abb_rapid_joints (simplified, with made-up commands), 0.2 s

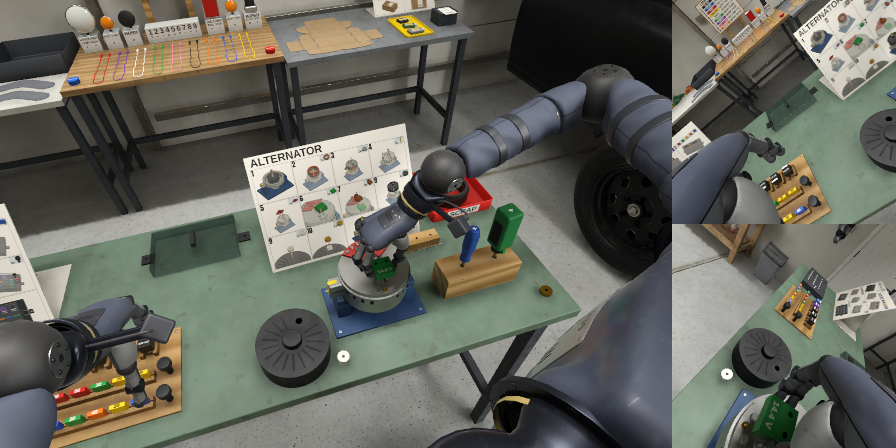R joints 88 38 -103 116 73 -42 14, 442 -15 203, 1 -1 -100, 34 94 0, 35, tips 15 21 124, 24 70 125, 7 70 125, -10 43 56, -22 42 51. L joints 74 92 -67 116 91 -59 5, 460 401 321, 0 0 -100, -94 34 0, 96, tips 15 12 123, 24 -106 124, 6 -106 125, -10 -40 66, -22 -39 59. Torso joints 839. Base. Camera 101 313 804, 58 -39 -71, -59 -81 -4
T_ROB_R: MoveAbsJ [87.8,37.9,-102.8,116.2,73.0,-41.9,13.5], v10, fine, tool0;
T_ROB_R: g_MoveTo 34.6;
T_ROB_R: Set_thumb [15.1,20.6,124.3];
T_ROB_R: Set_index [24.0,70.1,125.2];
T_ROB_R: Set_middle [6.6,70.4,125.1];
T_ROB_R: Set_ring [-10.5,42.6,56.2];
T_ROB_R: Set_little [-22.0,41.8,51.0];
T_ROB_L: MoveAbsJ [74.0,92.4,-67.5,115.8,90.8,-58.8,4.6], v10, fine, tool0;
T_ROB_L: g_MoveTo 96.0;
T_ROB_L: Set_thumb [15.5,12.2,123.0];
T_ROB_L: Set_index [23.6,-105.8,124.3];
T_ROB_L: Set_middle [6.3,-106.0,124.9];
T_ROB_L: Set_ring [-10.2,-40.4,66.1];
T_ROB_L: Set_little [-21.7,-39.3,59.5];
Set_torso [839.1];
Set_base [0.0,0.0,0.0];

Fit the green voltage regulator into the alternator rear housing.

T_ROB_R: MoveAbsJ [86.8,37.9,-103.2,116.0,71.4,-41.2,13.8], v50, fine, tool0;
T_ROB_R: g_MoveTo 19.8;
T_ROB_R: Set_thumb [17.1,42.9,119.2];
T_ROB_R: Set_index [22.6,59.0,123.3];
T_ROB_R: Set_middle [5.6,60.1,121.3];
T_ROB_R: Set_ring [-10.7,42.8,56.0];
T_ROB_R: Set_little [-21.5,41.8,50.9];
T_ROB_L: MoveAbsJ [74.0,92.5,-67.5,115.7,90.9,-58.7,4.4], v10, fine, tool0;
T_ROB_L: Set_thumb [15.7,11.4,123.4];
T_ROB_L: Set_index [23.5,-105.6,123.9];
T_ROB_L: Set_middle [6.2,-106.9,124.7];
T_ROB_L: Set_ring [-10.3,-40.4,65.4];
T_ROB_L: Set_little [-21.2,-38.7,58.6];
Set_base [0.1,0.0,0.0];
